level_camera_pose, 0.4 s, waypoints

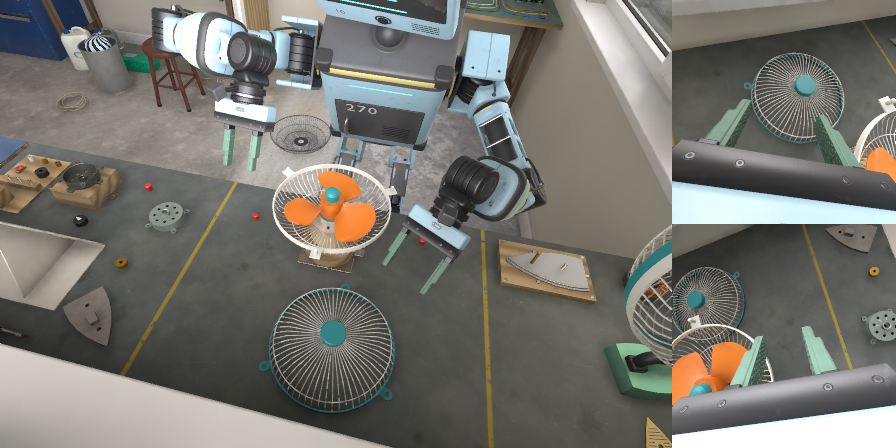R -179 514 600, -16 84 -51, -95 1 31, 44. L 159 592 387, -49 70 -52, -73 0 69, 78. Base. Camera 797, 3 76 65, 100 -4 0
R455628400484584449405501531044 L540648347451570448427500569078 B500500500

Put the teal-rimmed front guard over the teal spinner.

R436625400499571429400500502044 L513667337441569457441500581078
